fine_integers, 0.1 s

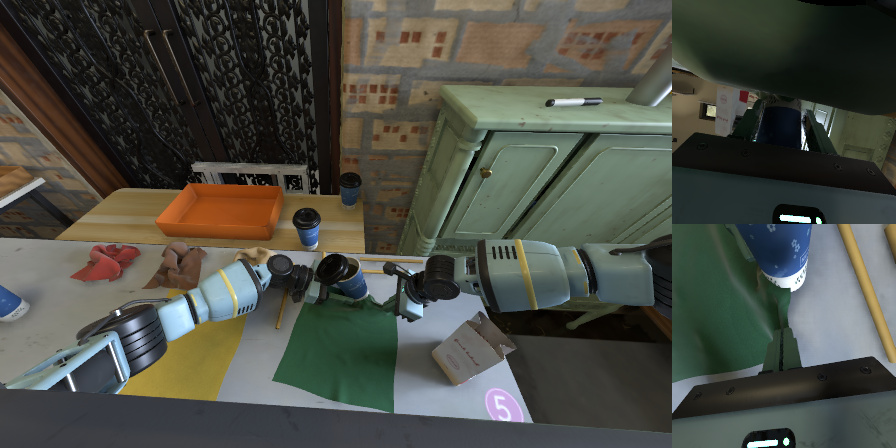R 446 -125 26, 9 38 -92, 98 -22 1, 2. L 485 -16 37, -2 -93 -36, 100 -2 0, 54. Base. Head 3 45. Camera 161 4 629, 71 4 -71, 5 -100 0
44619,-12517,2596,-22296,-17963,-4642,195,48490,-1608,3672,14923,14633,-10199,5439,0,0,0,536,7863

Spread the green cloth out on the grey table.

44353,-12985,2281,-22404,-17997,-4376,2,48853,-1109,3692,14842,14697,-10068,4869,-14,-2,0,539,7863
